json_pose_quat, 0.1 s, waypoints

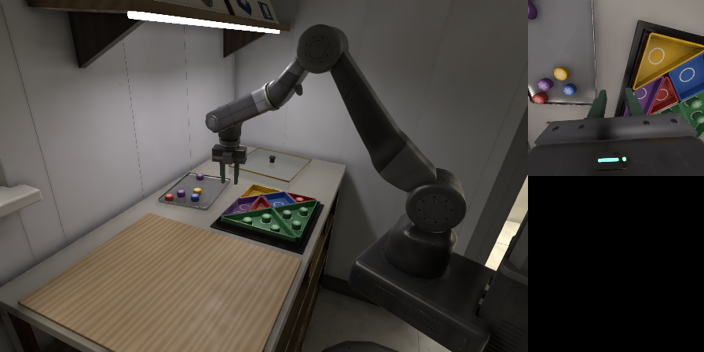R 654 132 91, 0 0 -100, -77 -64 0, 34. Base. Camera -76 727 548, 63 -66 -42, -71 -71 6
{"arm": {"position": [0.654, 0.132, 0.091], "rotation": [0.002, 0.905, -0.426, -0.001], "gripper": 0.034}, "base": [0.000, 0.000, 0.000]}

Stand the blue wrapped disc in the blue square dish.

{"arm": {"position": [0.697, 0.175, 0.089], "rotation": [0.001, 0.919, -0.394, -0.001]}}
